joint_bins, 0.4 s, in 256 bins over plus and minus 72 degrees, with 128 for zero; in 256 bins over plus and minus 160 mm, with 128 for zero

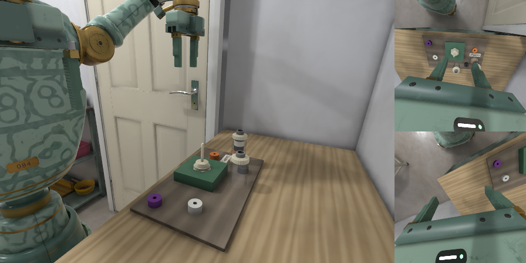R joints 123 15 -100 101 -97 100 -128, 411 -10 281, 0 0 -100, 0 100 0, 110. L joints 16 128 3 122 158 -97 59, 335 378 340, 0 0 -100, -5 100 0, 56. Torso joints 323. Base. Camera 748 -65 339, -60 73 -32, 77 64 2

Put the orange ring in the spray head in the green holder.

128 128 128 128 128 128 128 255 124 108 112 121 99 134 126 130 128 128 128 128
